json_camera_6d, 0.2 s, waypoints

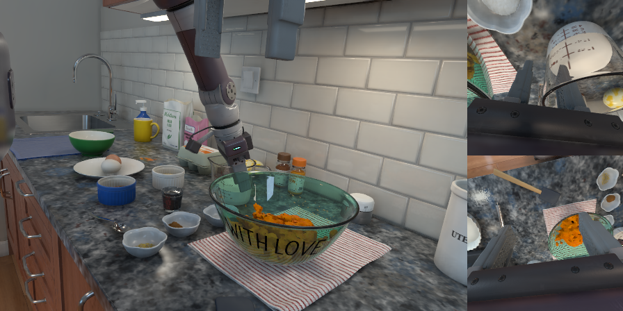R 6 -106 309, -8 97 25, -65 -24 72, 94. L 17 63 769, 23 88 41, -30 -34 89, 36. Camera 322, 8 -97 -25
{"right": {"position": [0.006, -0.106, 0.309], "rotation": [-0.755, 0.102, -0.648, -0.651, -0.240, 0.720], "gripper": 0.094}, "left": {"position": [0.017, 0.063, 0.769], "rotation": [-0.928, 0.324, -0.185, -0.295, -0.336, 0.894], "gripper": 0.036}}

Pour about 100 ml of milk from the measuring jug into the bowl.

{"right": {"position": [0.006, -0.106, 0.309], "rotation": [-0.755, 0.103, -0.648, -0.651, -0.240, 0.720], "gripper": 0.094}, "left": {"position": [0.017, 0.063, 0.769], "rotation": [-0.927, 0.326, -0.184, -0.296, -0.337, 0.894], "gripper": 0.036}}
